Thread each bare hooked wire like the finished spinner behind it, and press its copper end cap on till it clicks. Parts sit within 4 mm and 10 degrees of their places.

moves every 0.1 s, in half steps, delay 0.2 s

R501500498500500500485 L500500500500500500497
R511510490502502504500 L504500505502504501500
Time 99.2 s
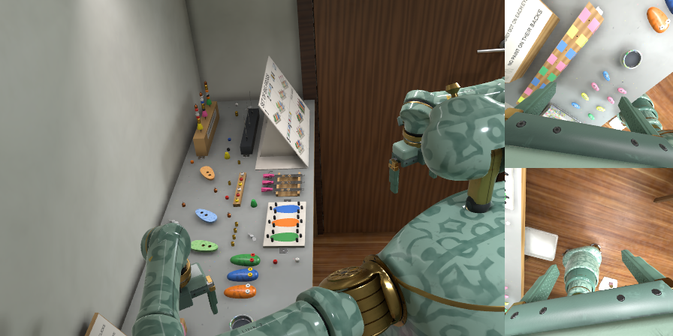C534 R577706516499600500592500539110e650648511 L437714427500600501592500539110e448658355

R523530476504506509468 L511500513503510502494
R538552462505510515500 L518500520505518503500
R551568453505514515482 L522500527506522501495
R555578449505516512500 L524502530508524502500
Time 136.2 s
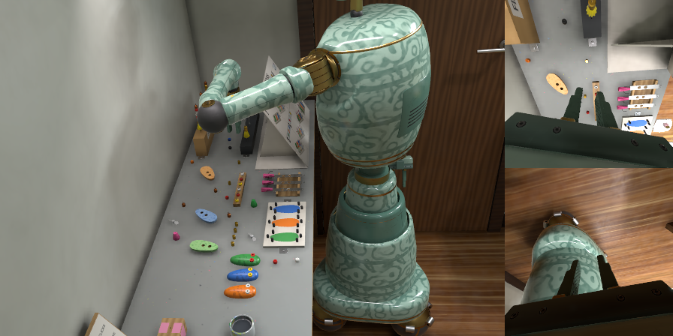C534 R618850699497593463600500491030e629727715 L456726640498600496591500459023e449672570

L478502387493480500500
L480502387495480501500
L485504387495480501500
L494506388495478501500
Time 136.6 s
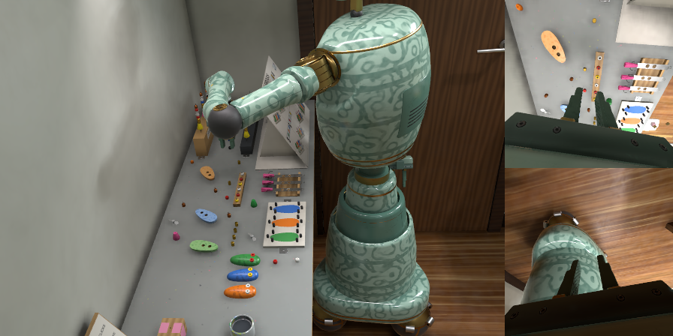C534 R618850699497593463600500491030e629727715 L451726617498600491596500472023e459665549

L502510390493478500500
L513514390493480500500
L522516390496480500500
L532520394496480500500e584462456
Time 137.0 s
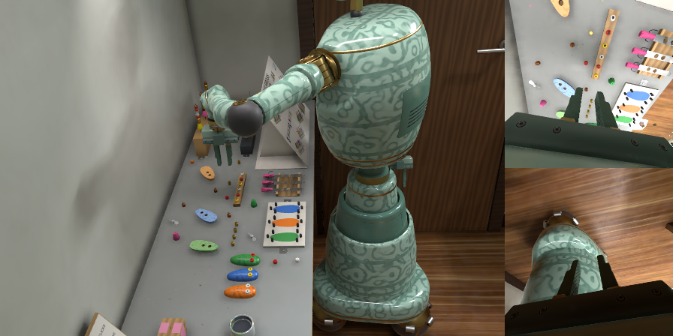C534 R618850699497593463600500491030e629727715 L449728590499599487599500489023e474655534

L541522399494480499500e578470465
L546524402494480499500e576472473
L548524403496482500500e575472479
L549526401495482501500e575476483
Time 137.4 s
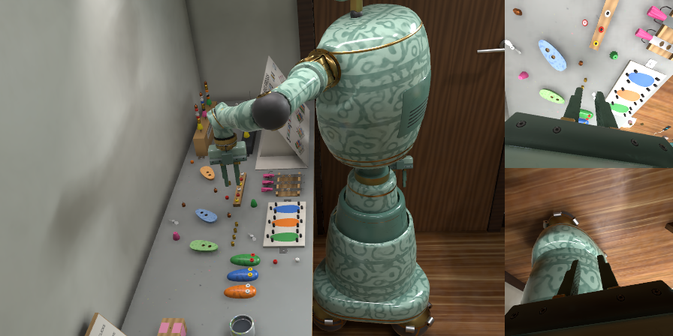C534 R618850699497593463600500491030e629727716 L456733568501599484600500504023e491647525

L549526401493480500500e571480486
L549526401494480499500e566486490
L548524403495480497500e562490492
L548524403495482497500e560494493
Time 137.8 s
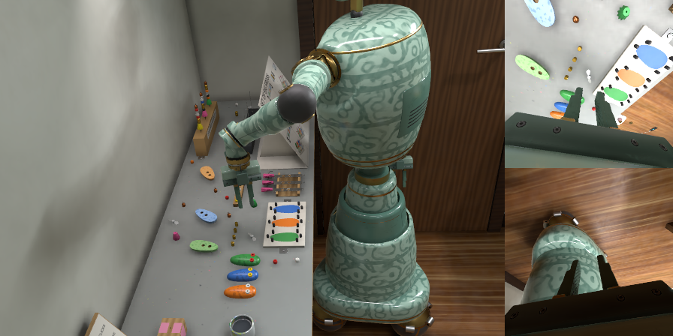C534 R618850699497593463600500491030e629727715 L465738550503598480599500516023e507642521

L549526404494482499500e553498496
L548526405496482500500e534488501
L545524411496482500500e505474507
L534524430497486498500e482476508
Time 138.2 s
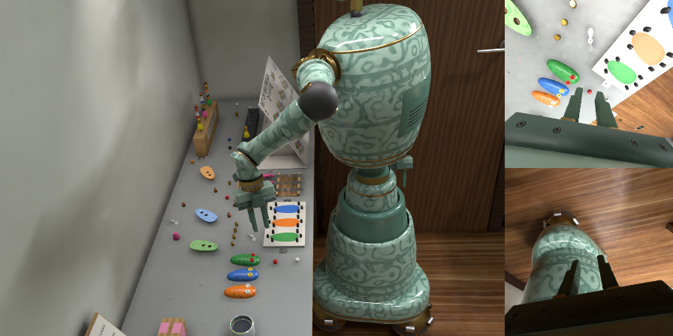C534 R618850699497593463600500491030e629727715 L475743529507597478596500529023e519641519

L522524455497492498500e474488505
L510514478498496499500e482496503
hold
hold
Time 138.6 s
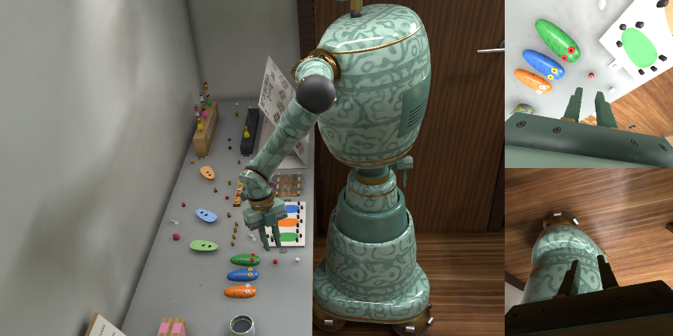C534 R618850699497593463600500491030e629727715 L482750514511597476592500539023e518637521

L500500500
hold
hold
L499520502
L501540503
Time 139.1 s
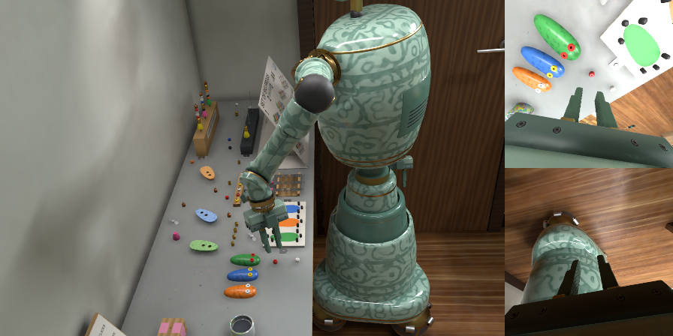C534 R618850699497593463600500491030e629727716 L482750513511597476592500539023e517637521

L501552503
L501550503e479538492
L499540502e485534494
L500528500
